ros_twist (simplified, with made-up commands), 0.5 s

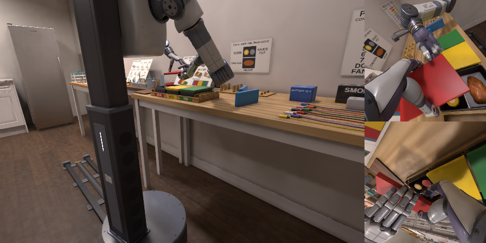R 499 86 1016, -8 100 0, 0 0 -100, 30, tips 14 24 124, 24 69 126, 7 69 125, -10 41 66, -22 39 59. L 539 138 1011, -6 -9 -99, -8 99 -8, 96, tips 14 19 119, 21 -114 120, 4 -113 122, -12 -113 119, -28 -105 102. Base. Camera -542 -670 1069, 77 56 -30, 58 -82 -4

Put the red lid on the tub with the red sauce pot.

right_twist: {linear: {x: -0.020, y: -0.170, z: -0.012}, angular: {x: -0.17, y: -0.47, z: 0.43}}
right_gripper: {position: 0.035}
right_thumb: {thumb_x: 0.002, thumb_y: 0.001, thumb_z: -0.002}
right_index: {index_x: 0.000, index_y: 0.000, index_z: 0.000}
right_middle: {middle_x: 0.000, middle_y: 0.000, middle_z: 0.000}
right_ring: {ring_x: 0.000, ring_y: 0.000, ring_z: 0.000}
right_little: {little_x: 0.000, little_y: 0.000, little_z: 0.000}
left_twist: {linear: {x: -0.110, y: 0.025, z: -0.065}, angular: {x: 0.08, y: 0.03, z: -0.42}}
left_gripper: {position: 0.096}
left_thumb: {thumb_x: 0.000, thumb_y: 0.000, thumb_z: 0.000}
left_index: {index_x: 0.000, index_y: 0.000, index_z: 0.000}
left_middle: {middle_x: 0.000, middle_y: 0.000, middle_z: 0.000}
left_ring: {ring_x: 0.000, ring_y: 0.000, ring_z: 0.000}
left_little: {little_x: 0.000, little_y: 0.000, little_z: 0.000}
cmd_vel: {linear: {x: 0.000, y: 0.000}, angular: {z: 0.000}}
